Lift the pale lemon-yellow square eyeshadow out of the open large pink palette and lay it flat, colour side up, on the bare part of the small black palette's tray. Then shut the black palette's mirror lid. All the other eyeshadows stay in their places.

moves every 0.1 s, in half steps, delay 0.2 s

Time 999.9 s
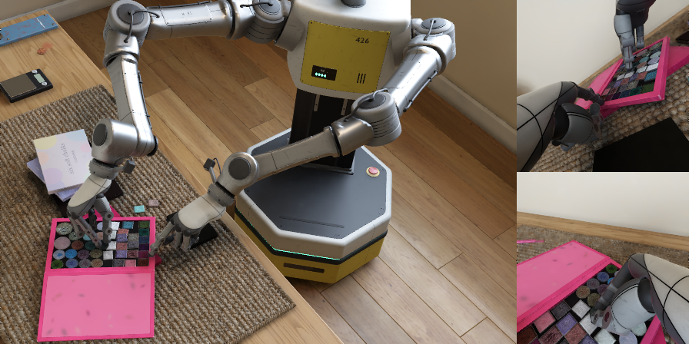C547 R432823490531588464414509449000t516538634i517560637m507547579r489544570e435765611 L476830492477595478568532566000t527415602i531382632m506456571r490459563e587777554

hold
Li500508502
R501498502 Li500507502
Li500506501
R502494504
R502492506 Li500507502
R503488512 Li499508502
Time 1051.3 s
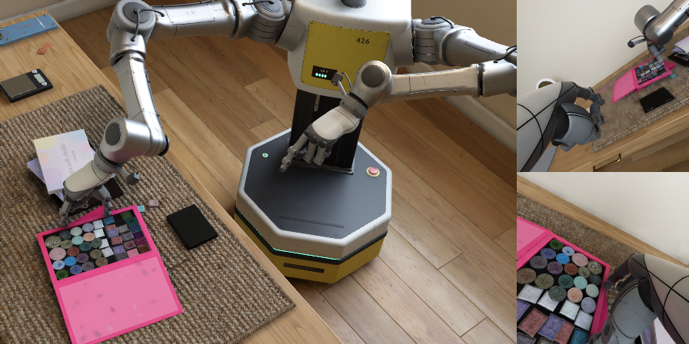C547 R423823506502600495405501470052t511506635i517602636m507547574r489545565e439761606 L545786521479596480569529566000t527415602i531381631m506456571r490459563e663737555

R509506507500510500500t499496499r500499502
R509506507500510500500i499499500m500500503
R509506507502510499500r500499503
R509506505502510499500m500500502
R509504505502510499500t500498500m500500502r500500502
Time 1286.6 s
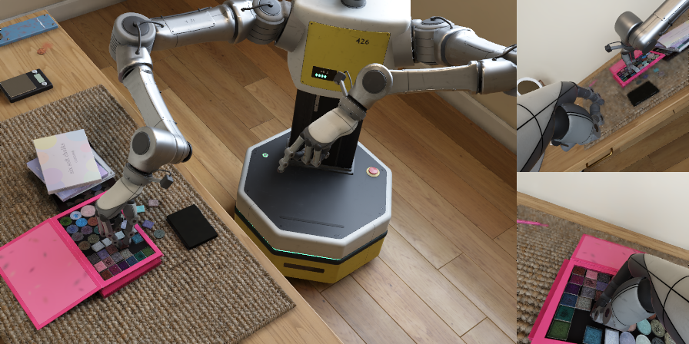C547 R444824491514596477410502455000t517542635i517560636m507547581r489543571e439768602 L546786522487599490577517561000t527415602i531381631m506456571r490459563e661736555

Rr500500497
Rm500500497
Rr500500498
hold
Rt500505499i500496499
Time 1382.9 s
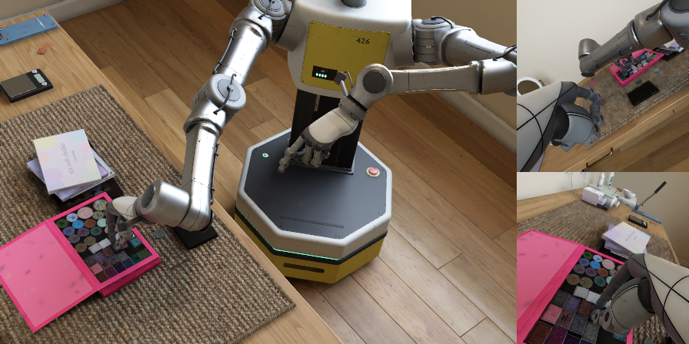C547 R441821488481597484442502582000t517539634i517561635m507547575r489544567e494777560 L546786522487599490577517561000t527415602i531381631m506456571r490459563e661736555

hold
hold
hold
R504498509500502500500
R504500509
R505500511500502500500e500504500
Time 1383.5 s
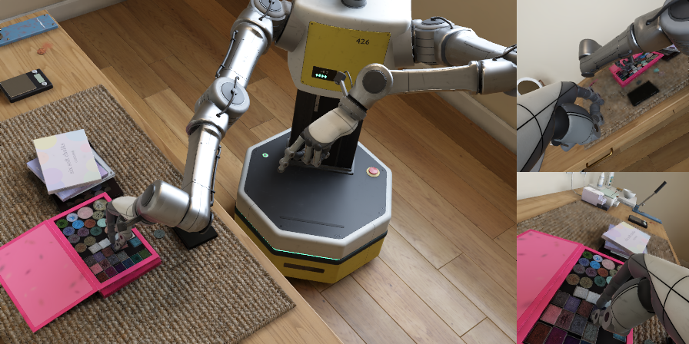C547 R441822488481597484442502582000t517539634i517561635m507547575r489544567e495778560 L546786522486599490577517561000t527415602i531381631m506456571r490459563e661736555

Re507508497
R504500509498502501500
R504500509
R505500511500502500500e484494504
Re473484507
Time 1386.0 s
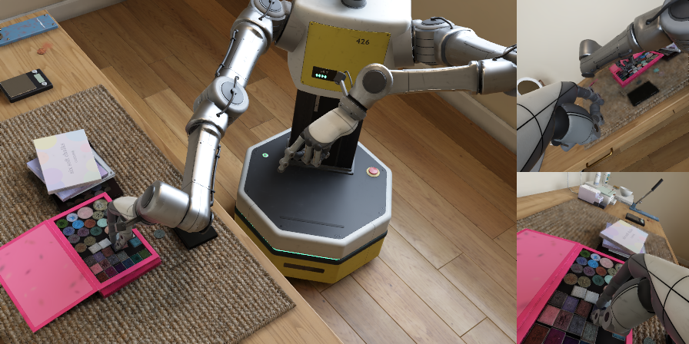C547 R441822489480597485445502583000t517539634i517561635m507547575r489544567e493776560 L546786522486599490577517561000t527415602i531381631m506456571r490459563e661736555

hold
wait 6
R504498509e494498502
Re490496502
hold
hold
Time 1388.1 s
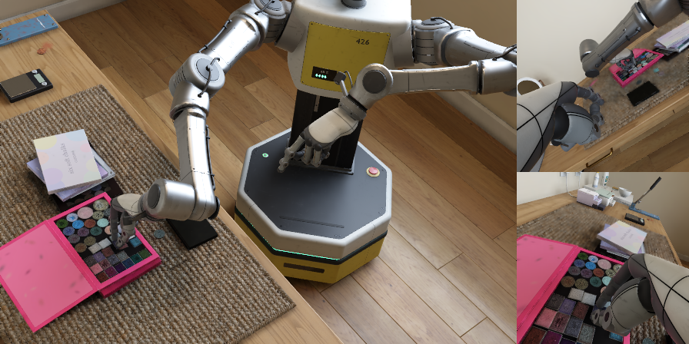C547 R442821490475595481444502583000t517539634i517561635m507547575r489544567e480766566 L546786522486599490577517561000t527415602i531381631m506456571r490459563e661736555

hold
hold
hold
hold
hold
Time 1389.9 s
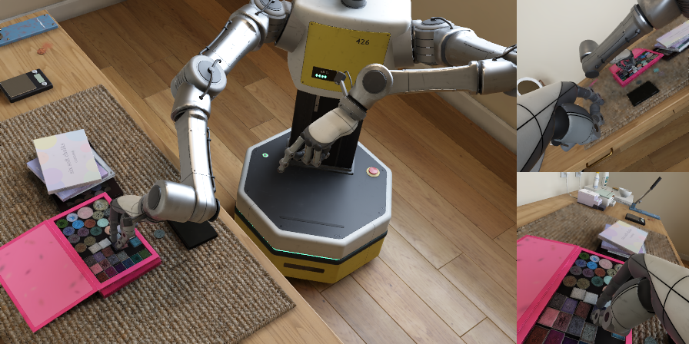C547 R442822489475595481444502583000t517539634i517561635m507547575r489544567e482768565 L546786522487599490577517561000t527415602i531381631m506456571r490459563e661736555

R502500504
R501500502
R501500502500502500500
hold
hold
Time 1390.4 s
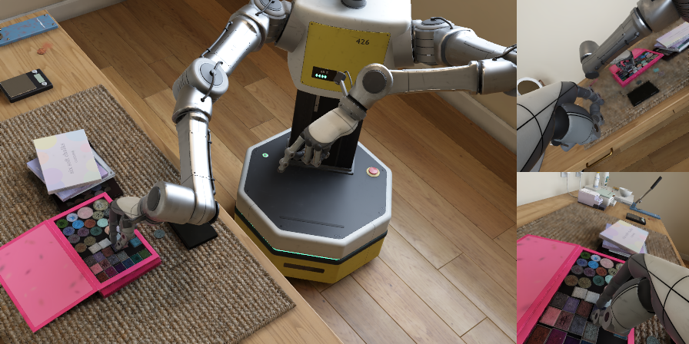C547 R441822489475595481445502583000t517539634i517561635m507547575r489544567e484770564 L546786522487599490577517561000t527415602i531381631m506456571r490459563e661736555

hold
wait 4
R501498508
hold
R502498506
hold
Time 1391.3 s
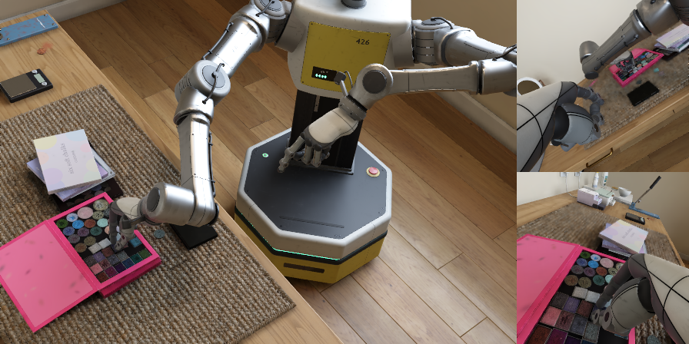C547 R441822489475595481445502584000t517539634i517561635m507547575r489544567e483769565 L546786522486599490577517561000t527415602i531381631m506456571r490459563e661736555

hold
R502500506
hold
hold
hold
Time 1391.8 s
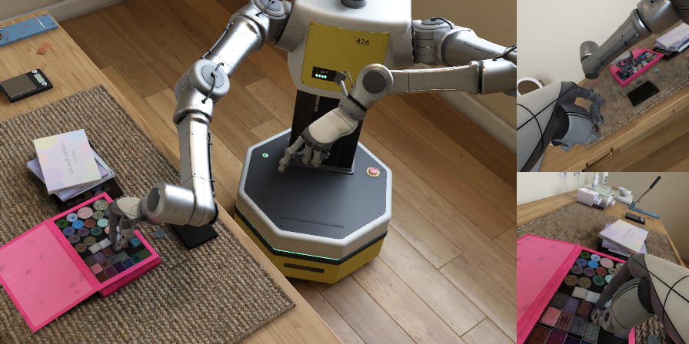C547 R442823489475595481445502584000t517539634i517561635m507547575r489544567e484770564 L546786522487599490577517561000t527415602i531381631m506456571r490459563e661736555

hold
R500498504
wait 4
R504496505
hold
hold
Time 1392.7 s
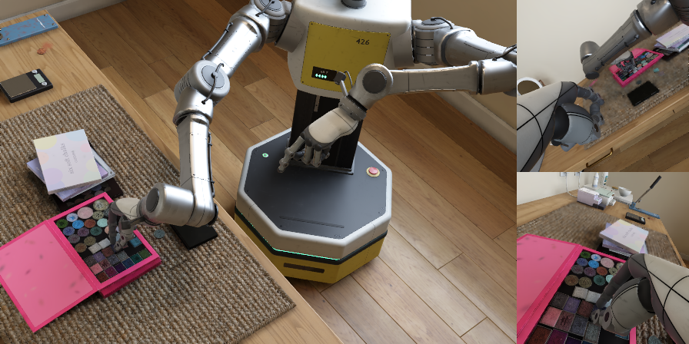C547 R441823489475595481445502584000t517539634i517561635m507547575r489544567e484770564 L546786522487599490577517561000t527415602i531381631m506456571r490459563e661736555

hold
Rt500503499i500497499
Rt500501500i500500499m500500502r500499502
Rt500498500i500503500r500499504
Rt500497500i500504500m500500502r500499504
Rm500500502
Rm500500502
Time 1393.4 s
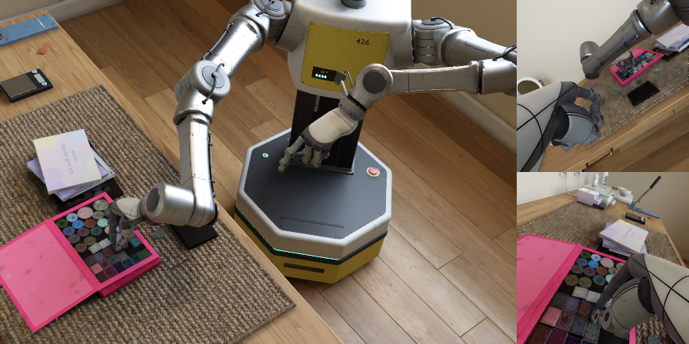C547 R441823489475595481445502584000t517538634i517562635m507547577r489543570e484770564 L546786522487599490577517561000t527415602i531381631m506456571r490459563e661736555

Rm500500502
hold
R502494506
R502492506
R502486506
R502480506
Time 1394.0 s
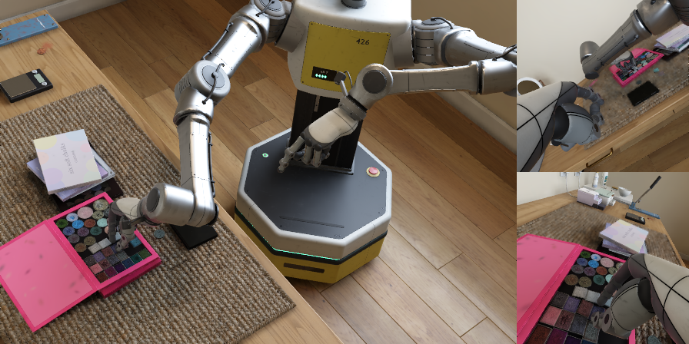C547 R441822489475595481445502584004t516536634i517565635m507547580r489543571e484770564 L546786522487599490577517561000t527415602i531381631m506456571r490459563e661736555

R502480506
hold
hold
hold
R503494507498490501500t500498500i499501500
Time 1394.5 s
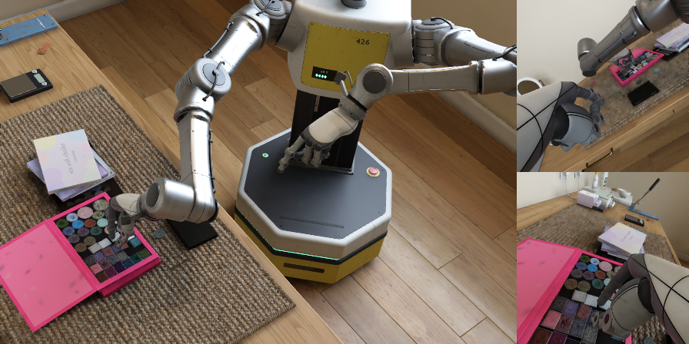C547 R441819489475595481445502584004t516536634i517565635m507547580r489543571e485769564 L546786522486599490577517561000t527415602i531381631m506456571r490459563e661736555

R504490509500480500500
R503486512500470500500
R505486511500464500500i500501500
R504484509500462500500
R506484510500462500500
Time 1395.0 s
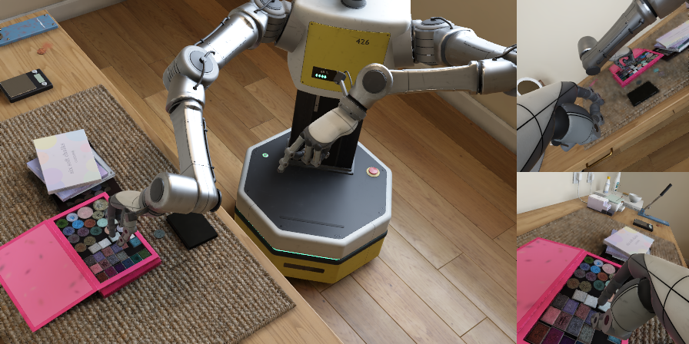C547 R442818490478595477432502573006t516534634i517566635m507548580r489543571e472760572 L546786522486599490577517561000t527415602i531381631m506456571r490459563e661736555

R507486512500462500500
R508486514499462498500
R508488514501462497500
R508492514502462499500e469480534
R507494512503462501500e472486531
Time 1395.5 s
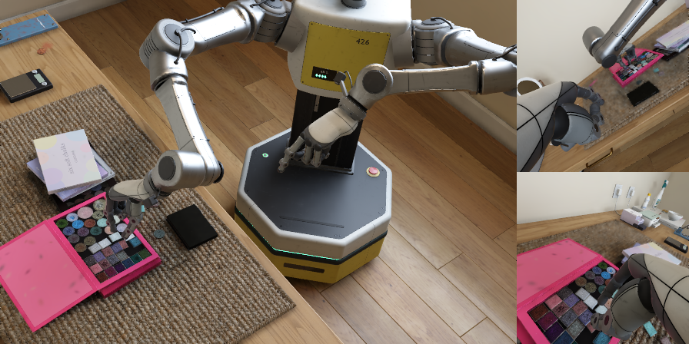C547 R444814492487595471411502545006t516534634i517566635m507548580r489543571e459753584 L546786522486599490577517561000t527415602i531381631m506456571r490459563e661736555

R509492511504462500500e472494531
R508494514504462498500e472494533
R510494513502462499500
R511494515502462499500
R511494515502462499500
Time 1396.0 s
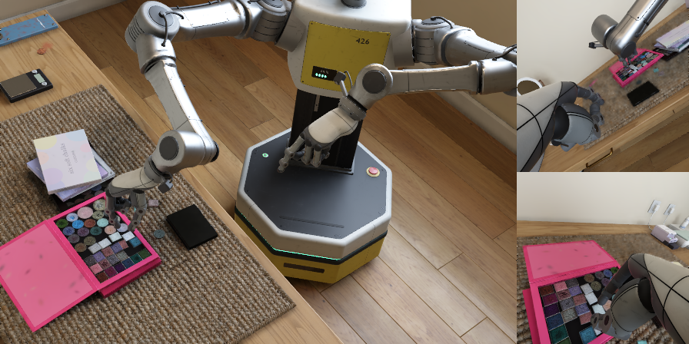C547 R446813495497596471401500511006t516534634i517566635m507548580r489543571e451750594 L545786522487599490577517561000t527415602i531381631m506456571r490459563e661736555

R511496515502462499500
R511496515504462498500
R511494515504462498500
R512494513502464499500
R509494511502468499500e488496522
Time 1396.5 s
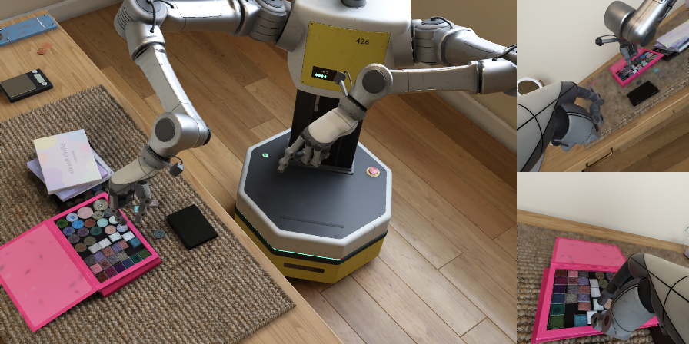C547 R449813499507597475403501476006t516534634i517566635m507548580r489543571e444749604 L545786522487599490577517561000t527415602i531381631m506456571r490459563e661736555

R508496510502474499500
R508494508500482500500
R505496507500488500500
R502496504500494500500
R502498504
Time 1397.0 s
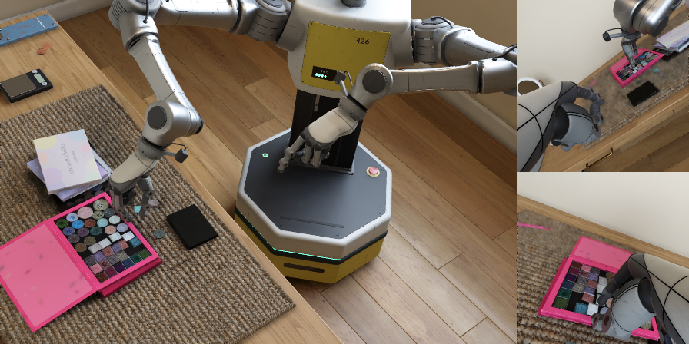C547 R451812501513597479412501453006t516534634i517566635m507548580r489543571e441749610 L546786522487599490577517561000t527415602i531381631m506456571r490459563e661736555

hold
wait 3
R502498499
R501498497
hold
R503496501
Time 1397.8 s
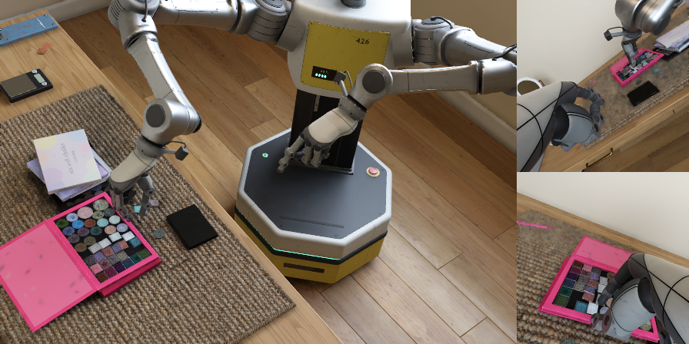C547 R451812501513597479413501452006t516534634i517566635m507548580r489543571e441749610 L545786522487599490577517561000t527415602i531381631m506456571r490459563e661736555

hold
hold
R501502493498496494500
R500508485497492488500
R500514478495488483500
R499518472493486477500
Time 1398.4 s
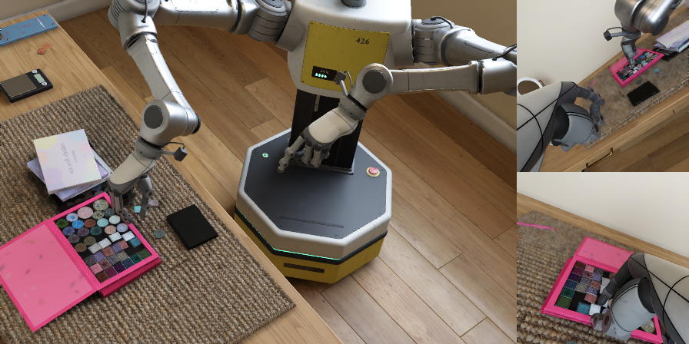C547 R451813499518596479414505449006t516534634i517566635m507548580r489543571e440750609 L546786522487599489577517561000t527415602i531381631m506456571r490459563e661736555

R497520471494486474500
R496520474495488476500
R495518478494492481500
R497514486495494487500
R499512492
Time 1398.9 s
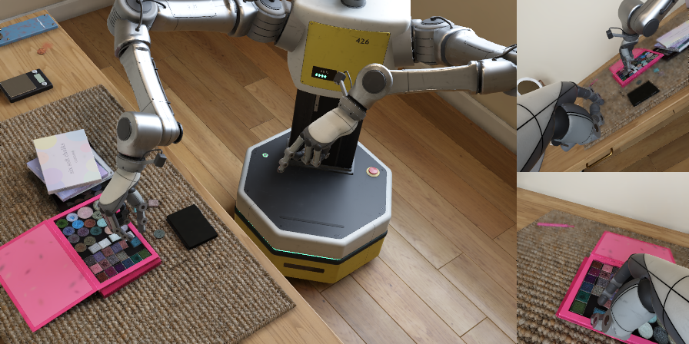C547 R451819492539589478423519439006t516534634i517566635m507548580r489543571e440755607 L545786522487599489577517561000t527415602i531381631m506456571r490459563e661736555

R501512497499500498500
R502506499500500500500
hold
hold
R497498503
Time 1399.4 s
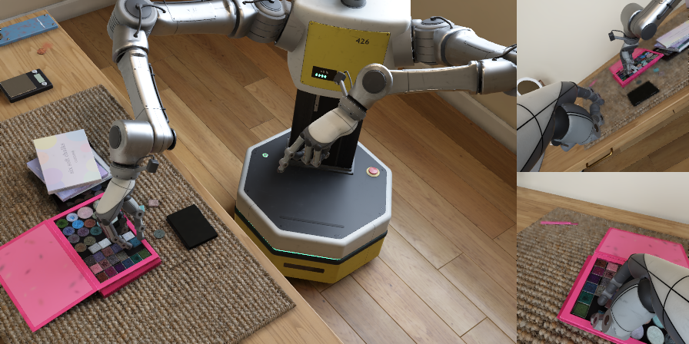C547 R451822490542588478424521438006t516534634i517566635m507548580r489543571e440757607 L546786522487599490577517561000t527415602i531381631m506456571r490459563e661736555

R495498504
R497498503
R501500502
R503502501
R503502503
hold
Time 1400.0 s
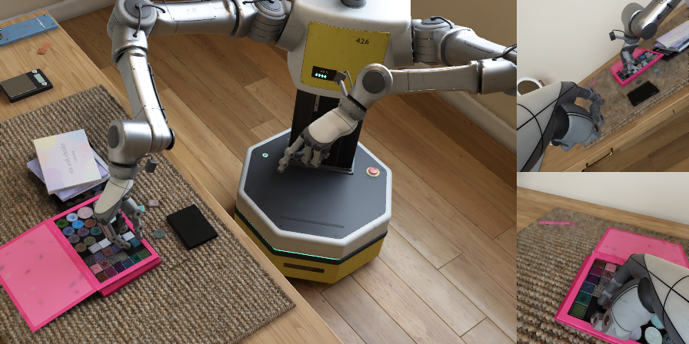C547 R450822490542588478424521438006t516534634i517566635m507548580r489543571e439757607 L546786522487599490577517561000t527415602i531381631m506456571r490459563e661736555

hold
hold
hold
R501498502
hold
hold
hold
R503498501
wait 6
R502496504
hold
hold
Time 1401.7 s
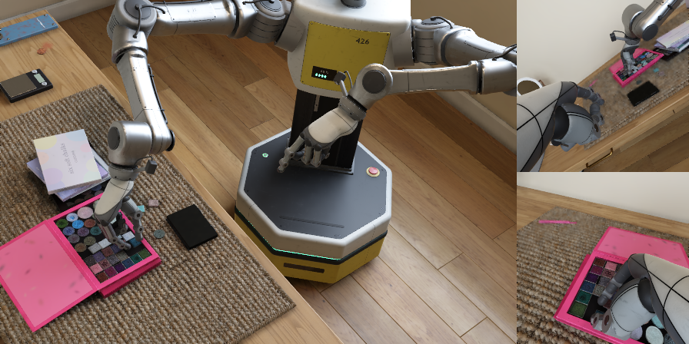C547 R450823490542588478424521438006t516534634i517566635m507548580r489543571e439758607 L545786522487599490577517561000t527415602i531381631m506456571r490459563e661736555

R501498502
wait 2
R502496504
Re504496494
hold
R501498502
hold
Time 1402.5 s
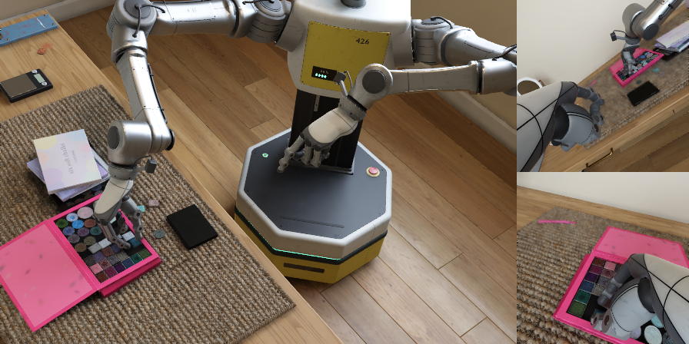C547 R449823491542588478424521438006t516534634i517566635m507548580r489543571e439757607 L545786522487599490577517561000t527415602i531381631m506456571r490459563e661736555

hold
hold
hold
hold
R503496501
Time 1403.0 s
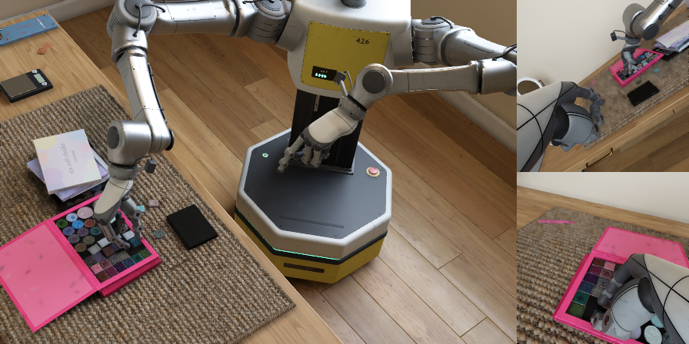C547 R449823491542588478424521438006t516534634i517566635m507548580r489543571e439757607 L545786522487599490577517561000t527415602i531381631m506456571r490459563e661736555

R503492501
R503490501
R503490501
R503490501
R503492501
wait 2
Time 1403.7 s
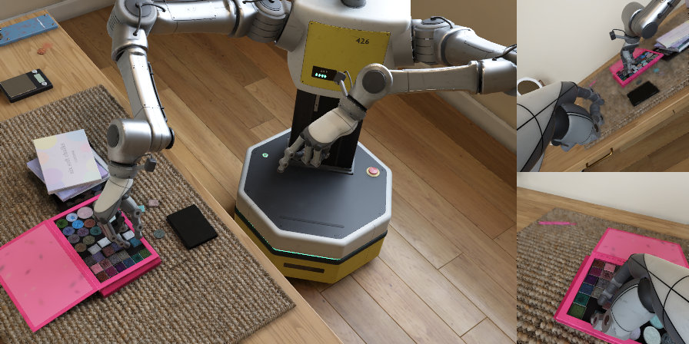C547 R449821491542588478424521438006t516534634i517566635m507548580r489543571e439756607 L545786522487599490577517561000t527415602i531381631m506456571r490459563e661736555

R507490506500498506500
R512484513502496514500
R515478520505494522500
R517476525504492524500
R518474534504486524500
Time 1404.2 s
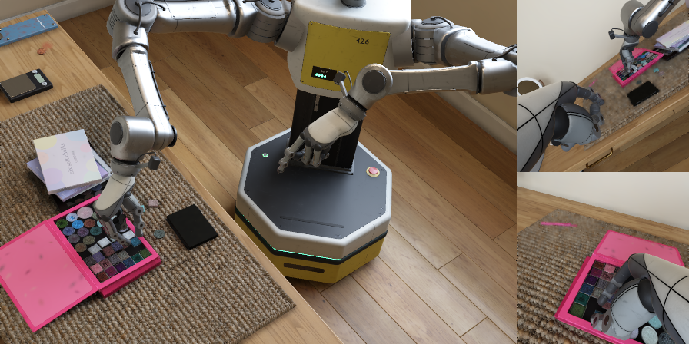C547 R450820492536591479424516437006t516534634i517566635m507548580r489543571e439754608 L545786522487599490577517561000t527415602i531381631m506456571r490459563e661736555

R516476543505482522500
R512478545504482516500
R510484539503486512500e495486524
R508488529502488510500
R508490520502492506500
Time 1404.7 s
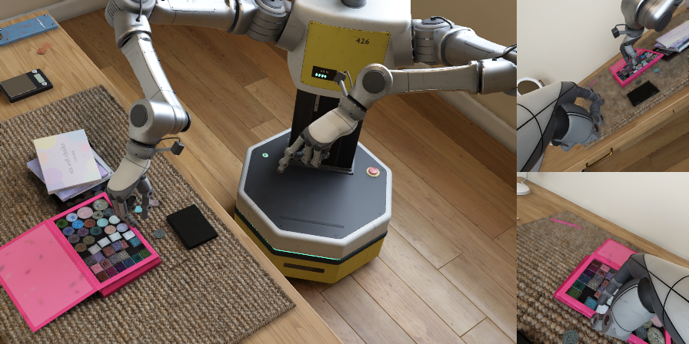C547 R453814502520597486431504428006t516534634i517566635m507548580r489543571e437750616 L545786522487599490577517561000t527415602i531381631m506456571r490459563e661736555

R505494511
R502496506
hold
hold
R503498507501490502500
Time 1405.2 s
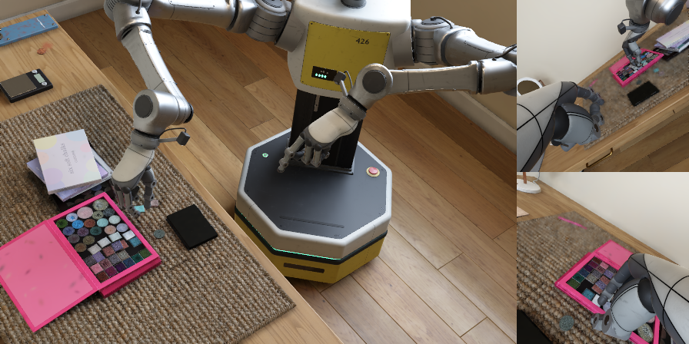C547 R454813506517598488434502424006t516534634i517566635m507548580r489543571e437749618 L545786522487599490577517561000t527415602i531381631m506456571r490459563e661736555

R504500516501480502500
R504502526501472502500
R506504530501466502500
R506506530500464500500
R506506530500464500500
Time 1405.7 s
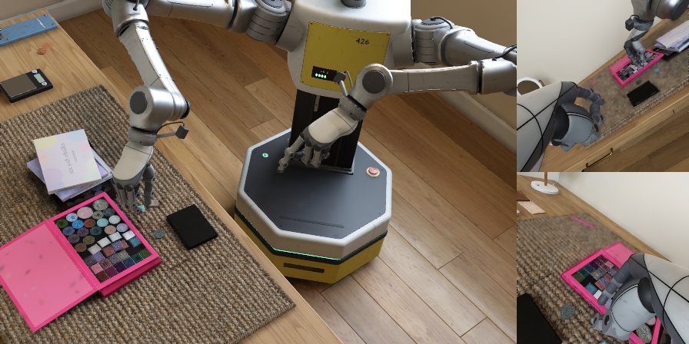C547 R454814511518598492450502413006t516534634i517566635m507548580r489543571e434750624 L545786522487599490577517561000t527415602i531381631m506456571r490459563e661736555

R506506530501464502500
R507508527501464502500
R508512529500464500500
R508516531502464499500
R506518530502464499500e497498510
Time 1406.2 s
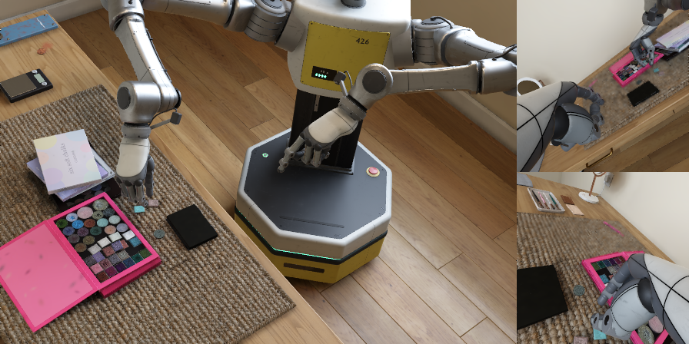C547 R456817518518598498482501402006t516534634i517566635m507548580r489543571e432751631 L546786522487599490577517561000t527415602i531381631m506456571r490459563e661736555

R508518525500464500500
R507516521500472500500
R505516517500480500500
R505518513502488499500
R504520509
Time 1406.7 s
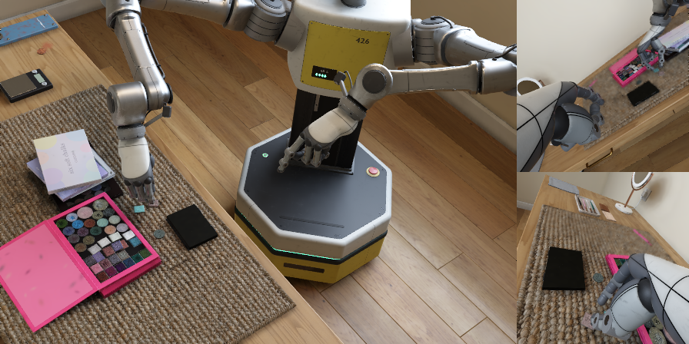C547 R457822525518598503510502401006t516534634i517566635m507548580r489543571e431752633 L545786522487599490577517561000t527415602i531381631m506456571r490459563e661736555

R502512506
hold
R503498503
hold
hold
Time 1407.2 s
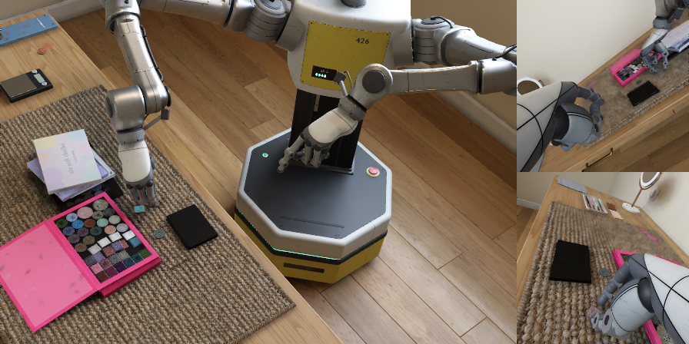C547 R457825526518598505512502401006t516534634i517566635m507548580r489543571e431753633 L545786522487599490577517561000t527415602i531381631m506456571r490459563e661736555

R503500501500504500500
R503504501
R503506501500504500500
R503506501498504501500
hold
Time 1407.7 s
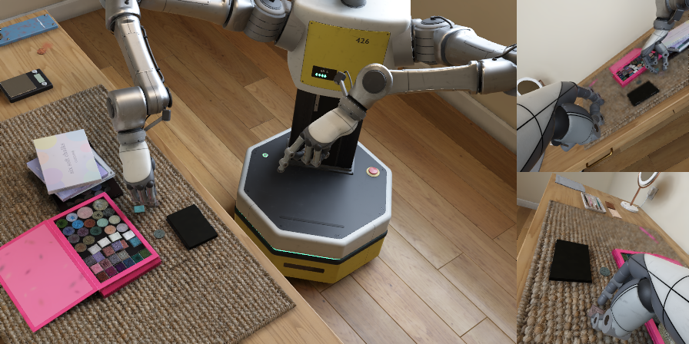C547 R458826526519598504510503400006t516534634i517566635m507548580r489543571e431753633 L546786522487599490577517561000t527415602i531381631m506456571r490459563e661736555

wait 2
R503498501
R503500501
hold
R502500504
hold
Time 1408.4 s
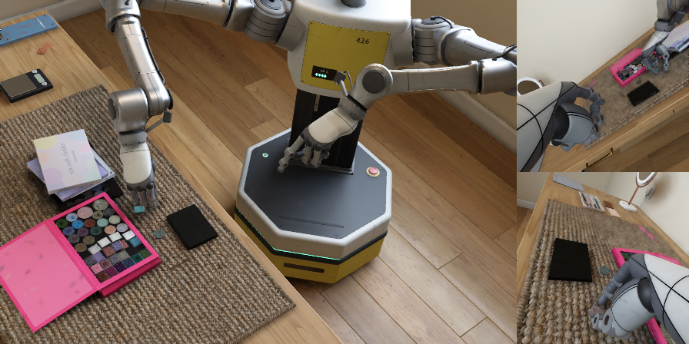C547 R458827526518598503509502400006t516534634i517566635m507548580r489543571e430753633 L546786522487599490577517561000t527415602i531381631m506456571r490459563e661736555

hold
R503498501
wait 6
R503500501
hold
hold
hold
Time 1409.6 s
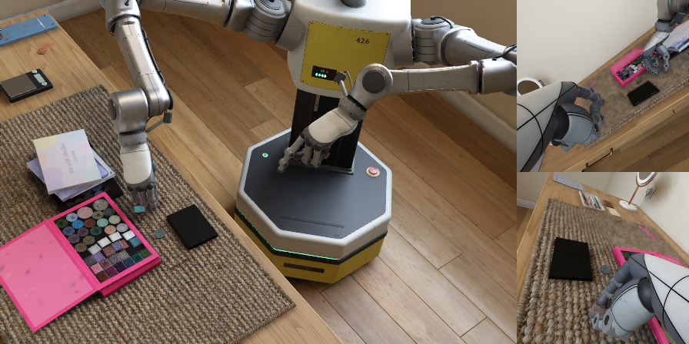C547 R458828526518598503509502400006t516534634i517566635m507548580r489543571e430753633 L546786522487599490577517561000t527415602i531381631m506456571r490459563e661736555

R501498502
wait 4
R503498501
hold
hold
hold
R501496502
hold
hold
hold
